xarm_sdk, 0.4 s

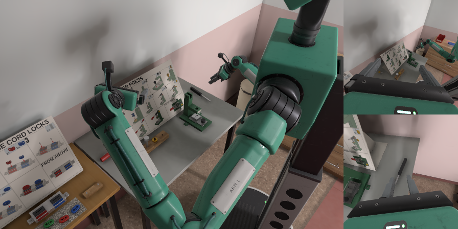R 435 -439 126, 66 6 -75, 9 -100 0, 34. L 500 330 570, 26 -88 -39, -97 -24 -10, 110. Base. Camera 96 883 1081, 30 -67 -68, -91 -42 1
right.set_servo_cartesian([434.8, -438.8, 125.8, -179.9, -41.4, 5.1])
right.set_gripper_position(265)
left.set_servo_cartesian([500.0, 330.5, 569.7, -166.1, -66.0, -88.7])
left.set_gripper_position(850)
base.move(0.0, 0.0, 0.0)

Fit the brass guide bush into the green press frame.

right.set_servo_cartesian([435.4, -440.7, 124.3, -179.7, -41.4, 5.0])
left.set_servo_cartesian([500.7, 326.9, 570.2, -166.1, -66.0, -88.7])
base.move(-3.6, 9.6, 0.0)
